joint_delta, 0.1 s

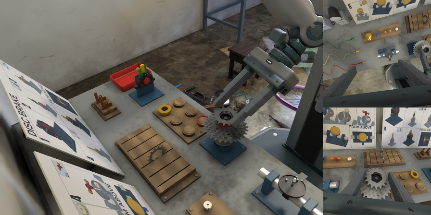R joints 119 -7 -121 120 -118 83 141, 571 59 976, 76 -12 -64, -15 -99 1, 67. L joints 128 48 -109 92 -65 99 -138, 589 343 1163, 0 0 -100, 0 -100 0, 128. Torso joints 660. Base. Camera 926 420 1430, -33 -68 -66, -86 50 -8

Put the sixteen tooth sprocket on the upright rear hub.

R504494494499500496506492 L500500500500500501500500 B500500500
